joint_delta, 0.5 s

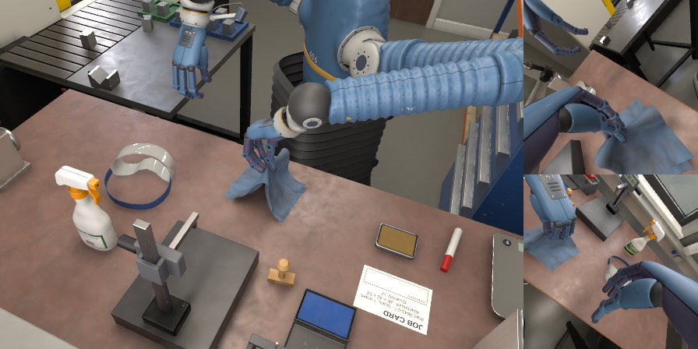R joints 129 4 -91 90 -76 76 -135, 585 268 202, -20 -18 -96, 70 66 -27, 39, tips 15 15 144, 23 68 142, 6 68 142, -10 69 138. L joints 29 121 -17 125 137 -47 -37, 493 476 93, -2 3 -100, -64 77 4, 2, tips 14 -24 145, 22 -41 142, 5 -41 141, -11 -42 137. Torso joints 220. Camera 782 1090 769, -28 -63 -73, -93 37 4

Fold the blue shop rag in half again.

R500500500500500500500501t500499500i500501499m500500501r500500500 L426528643455549462538498t501485500i498508496m500503498r500500500
